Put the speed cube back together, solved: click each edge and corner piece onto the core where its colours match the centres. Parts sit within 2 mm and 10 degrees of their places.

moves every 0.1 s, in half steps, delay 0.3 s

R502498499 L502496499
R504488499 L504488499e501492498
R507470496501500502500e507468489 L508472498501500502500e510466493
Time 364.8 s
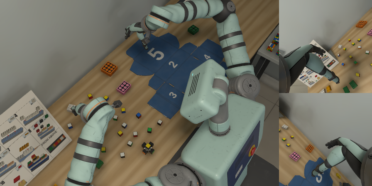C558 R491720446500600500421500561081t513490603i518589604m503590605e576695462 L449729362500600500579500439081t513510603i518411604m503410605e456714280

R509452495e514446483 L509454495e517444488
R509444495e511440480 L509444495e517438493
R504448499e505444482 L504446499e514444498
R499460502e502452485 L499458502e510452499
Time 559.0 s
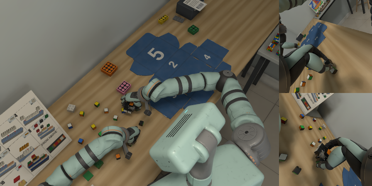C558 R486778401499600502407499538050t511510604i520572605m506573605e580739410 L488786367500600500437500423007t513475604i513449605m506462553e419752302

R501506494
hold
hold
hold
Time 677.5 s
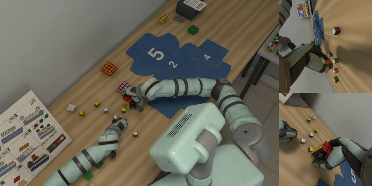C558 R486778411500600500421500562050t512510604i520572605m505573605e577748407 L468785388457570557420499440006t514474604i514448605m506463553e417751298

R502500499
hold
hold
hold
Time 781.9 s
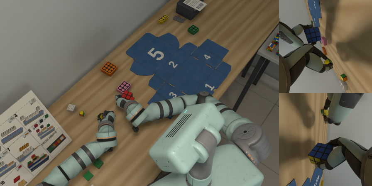C558 R481780412525572565408496539050t512508604i519570605m505570605e561759397 L452785395436560549439500421007t514474604i514448606m505462553e417750301

R519506479480502545500i498479497e555514504
R517506483468496539500t503540488e559508506
R516504487461494532500t503541487i498478496m499479494e558500507 Lt502490497i501511496
R515502490455492524500t503542487i498477496m499478494
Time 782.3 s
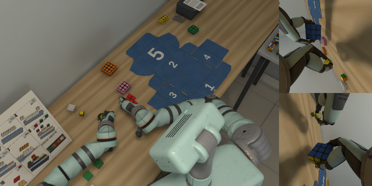C558 R483782408503579562415470543050t513508605i520570605m505571605e569764397 L452785395436560549439500421007t514474604i514448606m505462553e417750301

R514502491451490522500t504544485i498476495m500477493
R511502491450490520500t504545484i498475495
R511502494449490516500
R507502496447492515500m499477493
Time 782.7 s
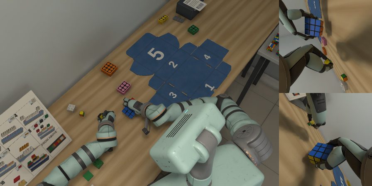C558 R486784405481593533420466550050t513508605i520571605m505571605e582765398 L452784395436560549439500421007t515475604i513449605m506462553e417749301

R507502496447496515500
R509502498446496513500t503544485i499476495
R509502498446496513500
R507506496449498513500t501524496i499488499m500488498
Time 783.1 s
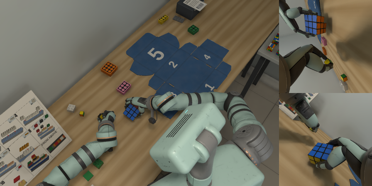C558 R487785402468595493421477556050t513508605i520570605m505571605e592762400 L452784395436560549439500421007t515475604i513449605m506462553e417749301

R506510495450498512500t501500500i499500500m500499500
R506518495456498513500t501499500i499501500m500501500
R506524495469500512500t501499500i499502500m500502500 Lt500489497
R506522495482502510500t501500500i500502500m500502500
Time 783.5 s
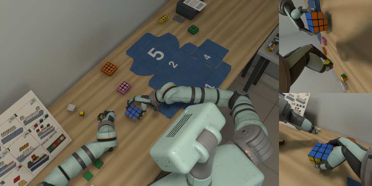C558 R488787401460581456421494560051t512507604i520570605m506571605e597761400 L452784395436560549439500421007t515475604i513449605m506462553e417749301

R503514495t501499500i500503500m500503500
R502508496t500492499i500508500m500508500
R500502497503500497500t500493500i500509500m500509500
R499496496511500491500t500496500i500505500m500505500
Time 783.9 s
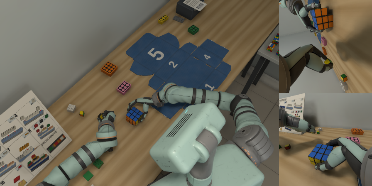C558 R489791400454567441421500561056t513505604i520573605m505573605e600764397 L452784395436560549439500421007t515475604i513449605m506462553e417749301

R498494494525500480500i501500500m500501500
R496492493534500472500t500502500i500497500m500497500 Lt499489497
R496490493542498469500
R496492493543498467500
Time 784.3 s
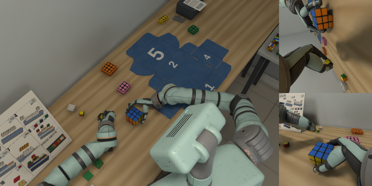C558 R489792399458572445421501561070t513498604i520581605m506581606e600764397 L452784395436560549439500421007t515475604i513449605m506462553e417749301

R496492493545500466500
R496494493543500467500
R496494493540500470500
R498494494531500475500t500507500i500495500m500495500
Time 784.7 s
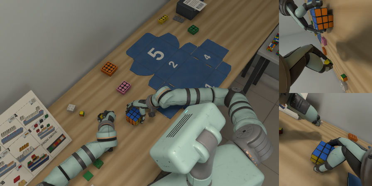C558 R489792399478593471421500561066t513500604i520578605m506578606e593758402 L452784395436560549439500420007t513475604i513449605m506462553e417749301

R500496497519500485500t500513500i500489500m500489500
R502498499509500492500t500513500i500489500m500488500
Rt500502500i500494500m500493500
Rt501519498i500493500m500493498
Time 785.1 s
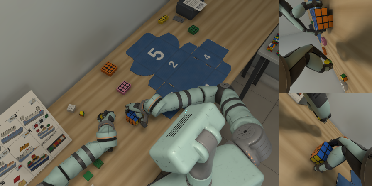C558 R488792399498600497421500561060t513503604i520576605m505576606e581754405 L452784395436560549439500420007t513475604i513449605m506462553e417750301

R502496496t503539490i499484498m499484495
Rt505553479i498477495m499477492
Rt505550480i498476495
R502498499t505551478i498472494m499473491
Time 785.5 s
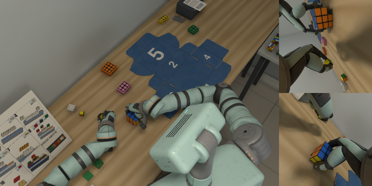C558 R489792399500600500421500561052t513507604i520571606m506571606e579753405 L452784395436560549439500421007t513475604i513449605m506462553e417749301

hold
hold
L503496497
Rt504548481i498474495m500475492
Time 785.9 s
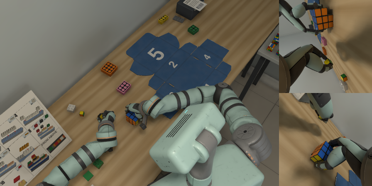C558 R489792399500600500421500561050t513509604i520571605m505571605e579753405 L452784395436560549439500421007t513475604i513449605m506462553e417749301

Rt504545483i499476495m500476493
Rt503542485i499477496m499478494
Rt503540487i499479496m499479494
R502496499t502538489i498480497m499481495
R502494499t502537489i498481497
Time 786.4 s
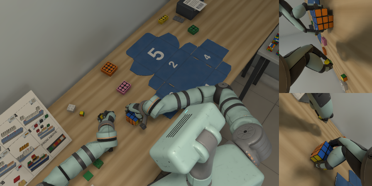C558 R489792399500600500421500561050t513509605i520571605m506571605e579753405 L453784395436560549439500421007t513475604i513449605m506462553e417750301

R502488499t502537490 L506496498
R503470503 L527496499496500495500
R506454513t503541487i499479497m499479495 L554498500494500489500
R516448541t504544485i499477496m499478494 L585500500493500488500
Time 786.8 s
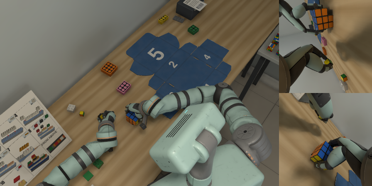C558 R489792399500600500421500561050t513509604i520571605m506571605e579753405 L453784395436560549439500421007t513475604i513449605m506462553e417750301

R525452565t505548481i499475495m499475492 L608504500491502489500e549534560
R526462567t505550479i498473494m499474491 L620510498496502498500e565546563
R520472553m499474492 L617516498505500509500e580558556
R510482528 L599526494511500514500e578556539
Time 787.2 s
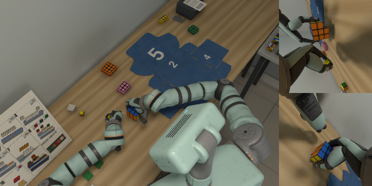C558 R490784403500600500421500561050t513509604i520571605m505571605e581748407 L464785395440566546439501421007t513475604i513449605m506462553e422754307

R504492507t505548481i499474495 L578532491513500516500e567546523
Rt504546482i499475495m500476493 L548534489510500512500e543530509
Rt504545484i499476496m500477494 L522530492505502506500t500492498i501508498
Rt504543485i499477496m500478494 L509524492503502503500t500497499i500503499
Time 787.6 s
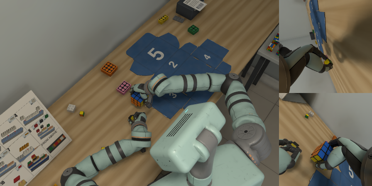C558 R494778415500600500421500561050t513509604i519571605m504571605e586743409 L488789395438562548439500421007t513475604i513449605m506462553e438765319

Rt503542486i499478496m500479494 L506516492t500501500i500499500
Rt503541487i499479497 L505506493i500499500
Rt503540487m500479495 L503498495t500502500i500498500
L505482493t500502500i500498500
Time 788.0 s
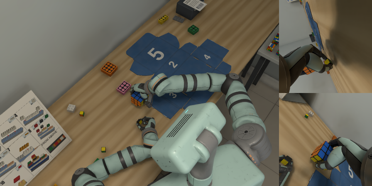C558 R494778415500600500421500561050t513509604i519571605m505571605e586743409 L495796394434555551439500421007t513475604i513448605m506462553e444770320

L504466492500498497500t500506500i500494500m500500501
Rt503541486i499478496m499478494 L486458496501496489500i500494500m500499503
Rt503542486 L462456500502492477500i500495500m500502506
L426464511501486463500t500501500m500502506e440472471
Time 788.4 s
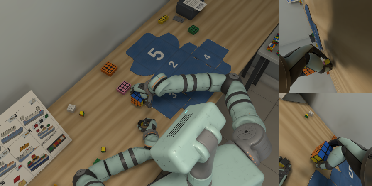C558 R494778415500600500421500561050t513509604i519571605m506572605e586743409 L496796393434556551439500421010t513477605i513446605m506462553e445771319

R498498494 L399474518499482454500m500501506e423460459
R488506479 L386478521496482454500e422452452
R478516461 L381482522493482457500e431448453
R471522446 L380486523487482459500m500500501e440440461
